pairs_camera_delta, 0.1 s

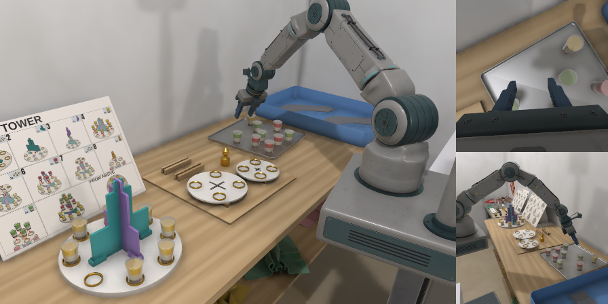R 63 -151 1562, -28 63 73, 85 -19 49, 54. Camera 630, 6 -90 -43

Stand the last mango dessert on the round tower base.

position x=+18 y=-21 z=+53 rotation rx=+0.2 ry=+2.7 rz=+1.2
